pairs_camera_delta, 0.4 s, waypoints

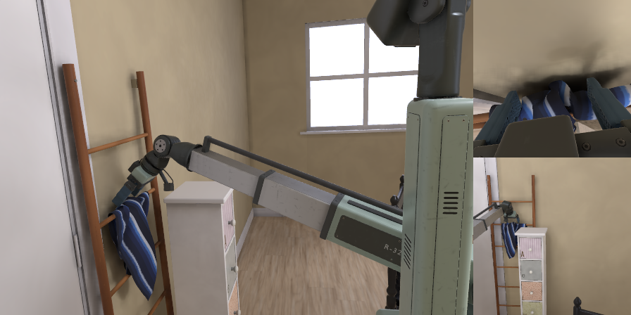R -349 122 1090, -65 71 27, 18 -20 96, 94. Camera 1413, -5 -98 -19

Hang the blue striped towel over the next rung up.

position x=+35 y=-39 z=-15 rotation rx=+0.0 ry=-0.2 rz=-0.3
